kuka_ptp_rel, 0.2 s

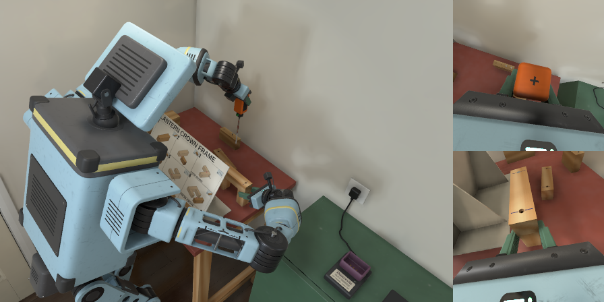R joints 89 55 -92 84 -34 53 -93, 510 -201 70, 1 87 -50, 100 -1 0, 37. L joints 138 2 -106 69 -97 74 -106, 644 -7 352, 64 7 -76, 11 -99 0, 42. Torso joints 460. Base. Camera -239 -782 1072, 55 52 -65, 73 -67 8

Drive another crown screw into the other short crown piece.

R: GRIP(27.5)
L: PTP_REL {A1 0.43, A2 -1.75, A3 2.10, A4 3.04, A5 0.18, A6 -1.25, A7 -0.66}
L: GRIP(31.8)
